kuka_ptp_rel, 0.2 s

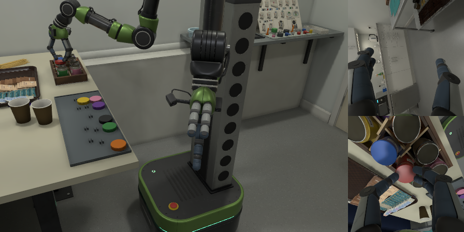R joints 27 5 110 1 -75 -166, 511 -414 848, 9 14 -99, -79 61 1, 29, tips 0 -24 144, 12 22 146, -12 24 146. L joints 58 -9 134 0 -102 0, 323 599 952, 48 75 -45, -25 -38 -89, 126, tips 0 75 145, 12 -74 147, -12 -74 147. Torso joints 588. Base. Camera 573 1020 1306, -36 -79 -50, -91 41 3

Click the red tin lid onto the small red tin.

R: PTP_REL {A1 -2.32, A2 0.42, A3 -0.60, A4 -4.31, A5 -0.59, A6 0.65}
R: GRIP(15.0)
